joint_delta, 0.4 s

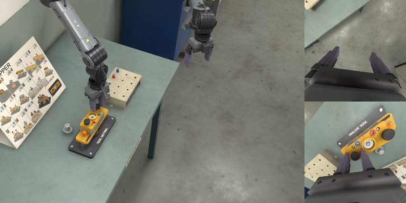R joints 61 56 -99 79 -54 -9 -83, 436 -424 142, 0 -1 -100, 24 -97 0, 34. L joints 20 -8 -27 90 6 -111 22, 490 29 292, 0 0 -100, 0 100 0, 94. Torso joints 711. Base. Camera 1588 -898 1461, -58 38 -72, 47 88 8

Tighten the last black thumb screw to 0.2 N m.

R542495433505526524120500 B500500500
